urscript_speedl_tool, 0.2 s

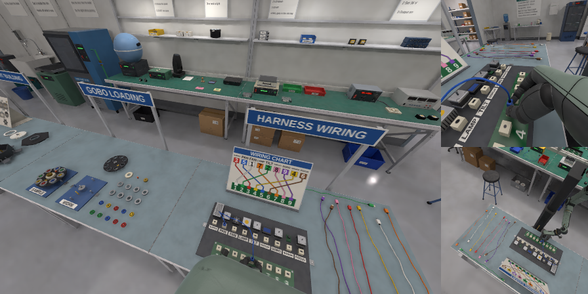R 148 891 182, 26 77 58, 94 -5 -35, 1, tips 21 42 149, 22 70 150, 9 54 76, -14 51 68. Base. Head -68 42. Camera 1740, 0 67 74, 100 0 0

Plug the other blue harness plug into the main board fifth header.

speedl(in_tool([-0.011, 0.000, 0.015, 0.00, 0.00, 0.00]), a=5)
rq_move(255)
set_thumb([0.003, 0.032, -0.017])
set_index([0.008, -0.029, -0.013])
set_middle([0.000, 0.000, 0.000])
set_ring([0.000, 0.000, 0.000])
set_base([0.000, 0.000, 0.00])
set_head([0.00, 0.00])
